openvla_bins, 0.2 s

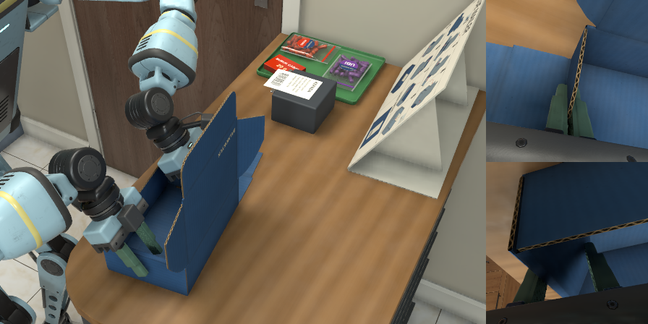R -168 170 1107, 48 76 44, 38 -63 67, 42. L -61 52 1264, 55 74 39, -36 63 -68, 3. Base. Camera 923, 0 -73 -68

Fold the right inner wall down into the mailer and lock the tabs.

127 131 124 129 129 127 19 128 128 128 128 128 128 1 128 128 128
